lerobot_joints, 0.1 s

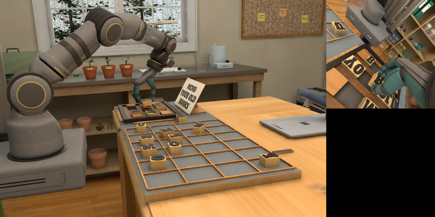R joints -14 47 34 66 -4 96 -136, 401 267 73, 12 -1 -99, -99 0 -12, 30, tips 12 19 104, 18 61 105, 3 62 105. Torso joints 533. Base. Camera 224 -803 297, 21 95 -23, 97 -23 -4
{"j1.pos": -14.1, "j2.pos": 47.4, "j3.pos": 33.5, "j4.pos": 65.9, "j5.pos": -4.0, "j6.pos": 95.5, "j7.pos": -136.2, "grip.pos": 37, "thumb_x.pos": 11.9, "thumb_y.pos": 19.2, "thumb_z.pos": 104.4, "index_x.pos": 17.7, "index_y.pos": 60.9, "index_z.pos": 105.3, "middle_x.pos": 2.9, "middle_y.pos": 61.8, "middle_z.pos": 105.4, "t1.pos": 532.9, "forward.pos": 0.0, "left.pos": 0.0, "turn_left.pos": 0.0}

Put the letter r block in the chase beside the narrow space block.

{"j1.pos": -14.6, "j2.pos": 47.9, "j3.pos": 32.9, "j4.pos": 65.8, "j5.pos": -4.5, "j6.pos": 94.8, "j7.pos": -135.2, "grip.pos": 18, "thumb_x.pos": 12.8, "thumb_y.pos": 31.3, "thumb_z.pos": 102.0, "index_x.pos": 17.5, "index_y.pos": 52.7, "index_z.pos": 102.9, "middle_x.pos": 3.0, "middle_y.pos": 58.3, "middle_z.pos": 104.7, "t1.pos": 532.9, "forward.pos": 0.0, "left.pos": 0.0, "turn_left.pos": 0.0}
